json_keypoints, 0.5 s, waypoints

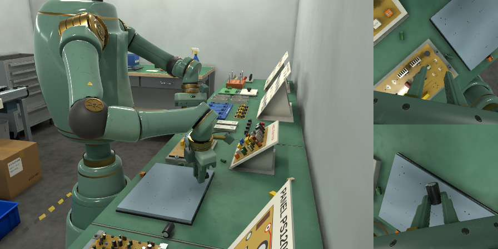R 376 -315 858, 0 27 -96, 37 -89 -25, 21. L 368 -74 937, 1 -27 -96, -95 -30 7, 34. Base. Camera 297 -1138 1306, 5 95 -32, 100 -5 0
{"right": {"points": [375.7, -347.9, 973.7, 368.4, -296.9, 863.5, 383.6, -333.3, 853.2]}, "left": {"points": [367.1, -41.7, 1052.9, 342.8, -82.2, 939.4, 394.0, -66.3, 935.5]}, "base": [0.0, 0.0, 0.000]}

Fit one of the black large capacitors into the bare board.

{"right": {"points": [362.6, -243.7, 979.9, 345.6, -165.3, 888.8, 380.4, -172.6, 883.2]}, "left": {"points": [361.5, -5.1, 1030.0, 351.9, -101.5, 954.3, 370.5, -62.9, 921.9]}}
